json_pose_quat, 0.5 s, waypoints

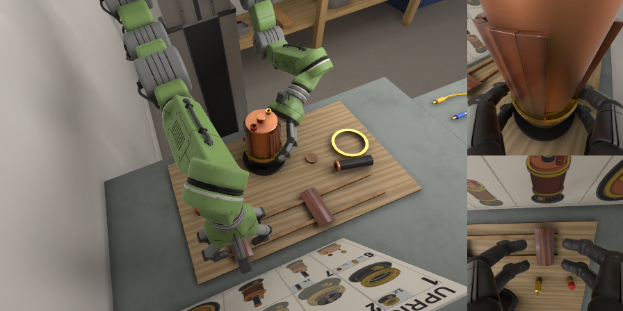R 699 -156 66, -1 0 -100, 0 -100 0, 49, tips 18 -33 131, 18 32 131, -18 32 132, -18 -32 132. L 488 0 50, 42 -77 -48, -88 -48 0, 88, tips 19 52 147, 18 -52 147, -18 -47 147, -18 51 147. Base. Camera 880 -155 620, -58 10 -81, 35 93 -13
{"right": {"position": [0.699, -0.156, 0.066], "rotation": [0.001, -1.000, 0.001, 0.003], "gripper": 0.049, "thumb": [0.018, -0.033, 0.131], "index": [0.018, 0.032, 0.131], "middle": [-0.018, 0.032, 0.132], "ring": [-0.018, -0.032, 0.132]}, "left": {"position": [0.488, 0.000, 0.050], "rotation": [0.262, 0.739, -0.438, 0.439], "gripper": 0.088, "thumb": [0.019, 0.052, 0.147], "index": [0.018, -0.052, 0.147], "middle": [-0.018, -0.047, 0.147], "ring": [-0.018, 0.051, 0.147]}, "base": [0.000, 0.000, 0.000]}

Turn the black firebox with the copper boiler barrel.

{"right": {"position": [0.700, -0.155, 0.065]}, "left": {"position": [0.491, 0.001, 0.050], "rotation": [0.360, 0.616, -0.597, 0.367], "gripper": 0.074, "thumb": [0.018, 0.018, 0.142], "index": [0.018, -0.003, 0.137], "middle": [-0.018, 0.001, 0.134], "ring": [-0.018, 0.003, 0.137]}}
